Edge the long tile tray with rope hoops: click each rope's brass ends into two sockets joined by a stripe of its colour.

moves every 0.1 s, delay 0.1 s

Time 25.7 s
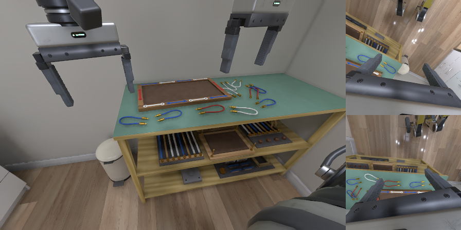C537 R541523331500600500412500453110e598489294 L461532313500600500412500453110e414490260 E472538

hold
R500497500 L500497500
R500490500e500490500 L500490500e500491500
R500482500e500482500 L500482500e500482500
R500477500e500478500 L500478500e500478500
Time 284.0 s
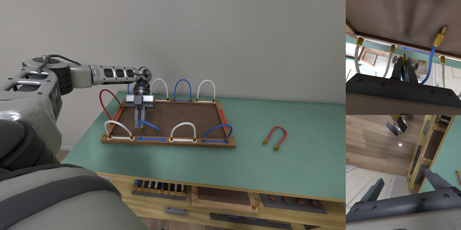C541 R595561242500600500465500594110e592476176 L465594339497568426600500496011e419534330 E535541

L499506494
L500504497
hold
hold
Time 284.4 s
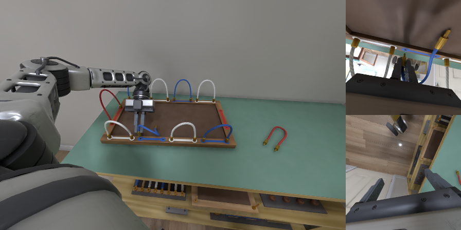C541 R595561242500600500465500594110e592476176 L464596337497567426600500496011e418535330 E535541

hold
L500504500e504498503
L500508500
L500509500
L499509500
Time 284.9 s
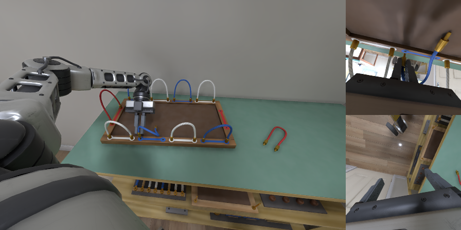C541 R595561242500600500465500594110e592476176 L464598337497567426600500496011e419535330 E535541

L499508500
L499508500501500501500
L499507500
hold
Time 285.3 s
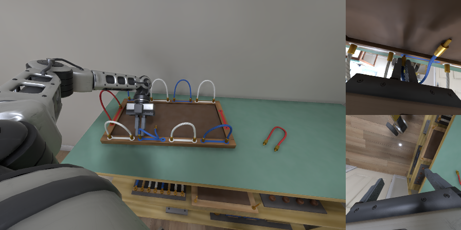C541 R595561242500600500465500594110e592476176 L464601337497567426600500496011e420536331 E535541

hold
L499509499502500501500
L498513498503500501500
hold
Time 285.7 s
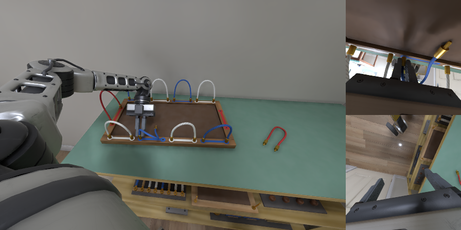C541 R595561242500600500465500594110e592476176 L464602337497568427600500496011e420536331 E535541

L498509499
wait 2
L499504500500500500500
L500499501499500500500
L500498501499500500500
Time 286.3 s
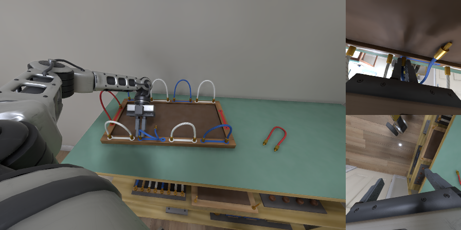C541 R595561242500600500465500594110e592477176 L464602337497567426600500496011e420536331 E535541

hold
hold
hold
L500499501500500500517
L500500500
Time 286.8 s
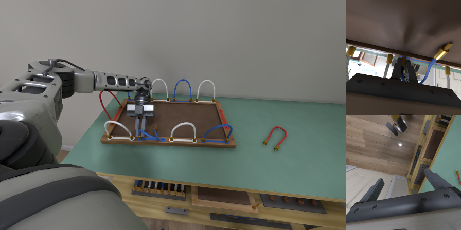C541 R595561242500600500465500594110e592476176 L464602337497567426600500496012e420536331 E535541

L500501500
hold
hold
hold
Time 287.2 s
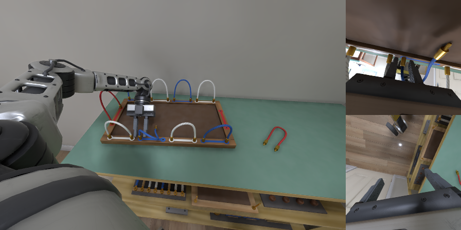C541 R595561242500600500465500594110e592476176 L464602337497567426600500496028e420536331 E535541

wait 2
L500498502
L500495506
L501491510501500500500
L501488513503500500500
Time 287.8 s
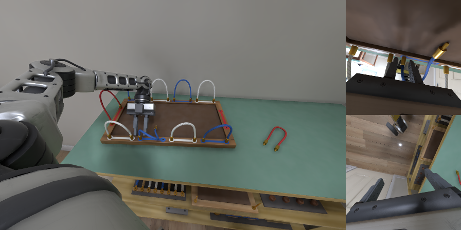C541 R595561242500600500465500594110e592476176 L465600339497567426600500496028e421536331 E535541

L502487513506500500500
L503488512509499501500
L504491509514499501500
L505494506517499501500
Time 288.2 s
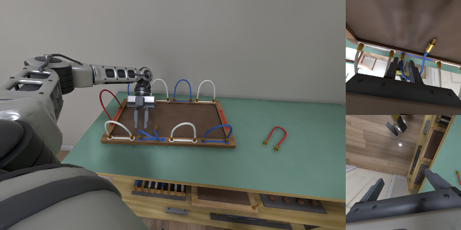C541 R595561242500600500465500594110e592476176 L465595344497575433600501497028e420533331 E535541

L505495503518498502500
L505495503518498502500
L505495503518498501500
L506496503518498501500
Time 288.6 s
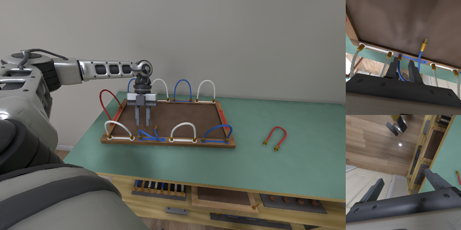C541 R595561242500600500465500594110e592476176 L468593346496591459600504500028e413530327 E535541

L505496502519498501500
L505497501519498500500
L505498499518498500500
L505499498518498500500
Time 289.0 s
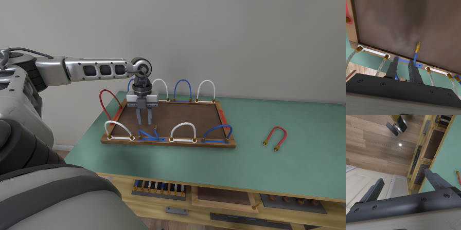C541 R595561242500600500465500594110e592476176 L470592346496599486600504505028e408529323 E535541

L505500497518498500500
L505500497519498500500
L505501497519498500500
L505501497518498500500
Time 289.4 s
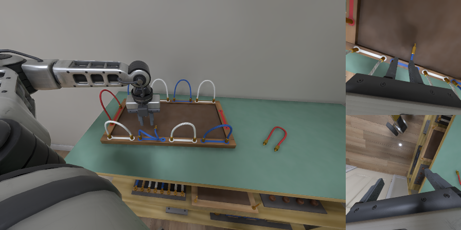C541 R595561242500600500465500594110e592476176 L472591345496599511600503508028e405529321 E535541

L504500497515498500500
L503500498513499500500
L502500499509499500500
L502500499505499500500
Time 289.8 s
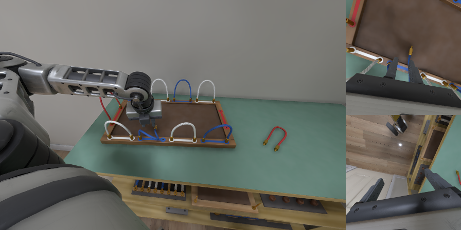C541 R595561242500600500465500594110e592476176 L474591344496594533599500511028e405530321 E535541

L501500499502500500500
L500500500501500500500
hold
hold
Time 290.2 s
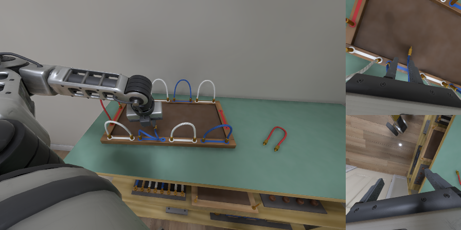C541 R595561242500600500465500594110e592476176 L474591344496593535599500512028e405530321 E535541

L502506504501501500500
L505512509502502500500
L508519514502503500500
L510524517503504500500e514502511
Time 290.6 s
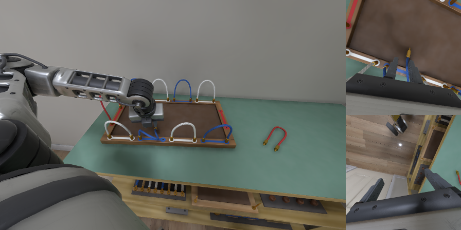C541 R595561242500600500465500594110e592476176 L476595347496593537600500510028e406530322 E535541

L508524514503503501500
L505519509502502500500
L502513504
L500506502
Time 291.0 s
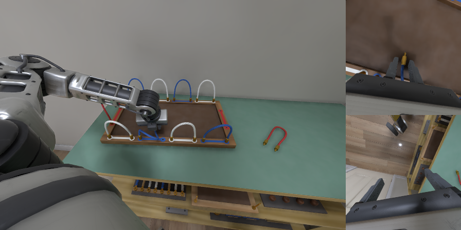C541 R595561242500600500465500594110e592476176 L479605352498592540600500506028e411532326 E535541

L500502501
L500501500
hold
hold
L500500500500500500472
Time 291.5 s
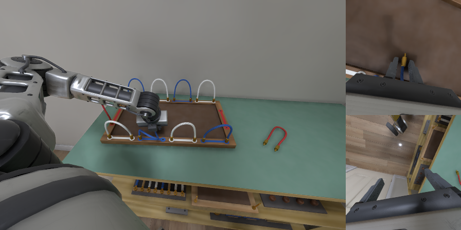C541 R595561242500600500465500594110e592476176 L479605352498592540600500506028e411532326 E535541

hold
hold
hold
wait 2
L500497500498500500500
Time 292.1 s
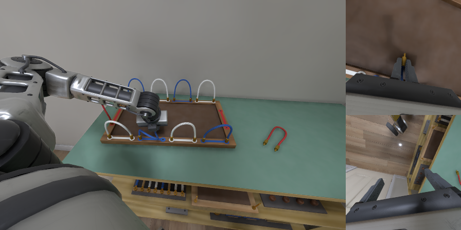C541 R595561242500600500465500594110e592476176 L479605352498592540600500506011e411532326 E535541

L500493499496500500500
L501489499492501501500
L501487498488501501500
L503488496484501500500
